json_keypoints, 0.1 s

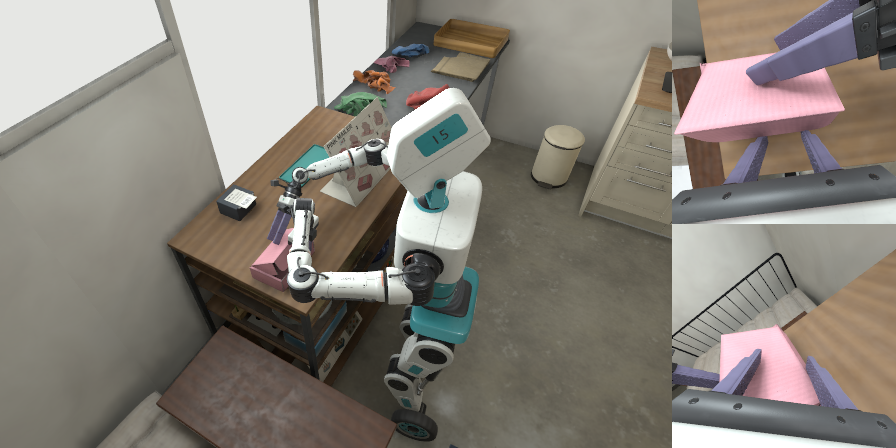R 622 16 956, 15 78 -60, 61 -55 -57, 82. L 494 40 940, 12 -2 -99, -17 -99 0, 60. Base. Camera -28 985 2232, 26 -63 -73, -94 -33 -4
{"right": {"points": [603.8, -78.2, 1028.6, 590.7, 44.2, 985.4, 653.3, -12.1, 927.6]}, "left": {"points": [479.8, 42.6, 1059.3, 487.3, 1.0, 940.1, 500.7, 79.8, 940.3]}, "base": [0.0, 0.0, 0.000]}

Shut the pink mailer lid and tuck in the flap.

{"right": {"points": [594.2, -71.7, 1021.0, 579.0, 47.0, 969.5, 647.0, -9.8, 919.1]}, "left": {"points": [484.2, 42.6, 1062.1, 493.7, 0.5, 943.3, 506.8, 79.3, 943.2]}}
